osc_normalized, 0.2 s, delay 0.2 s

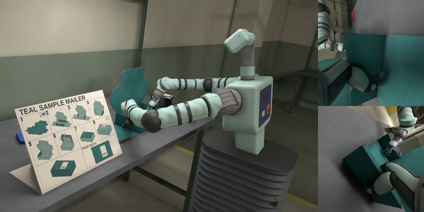R 600 -48 806, 21 -10 -97, -2 99 -11, 10, tips 12 31 103, 18 53 104, 4 54 104. L 613 184 794, 63 -3 -78, 9 99 4, 0, tips 14 -22 103, 17 -33 102, 4 -32 101. Base. Camera -279 1414 1441, 47 -82 -32, -84 -53 14

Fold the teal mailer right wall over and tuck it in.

[0.000, 0.000, 0.000, 0.000, 0.000, 0.000, 1.00, 0.000, 0.011, -0.003, 0.002, -0.017, -0.004, -0.001, -0.020, 0.001, 0.000, 0.000, 0.000, 0.000, 0.000, 0.000, 1.00, 0.000, 0.000, 0.000, 0.000, 0.000, 0.000, 0.000, 0.000, 0.000, 0.000, 0.000, 0.000]
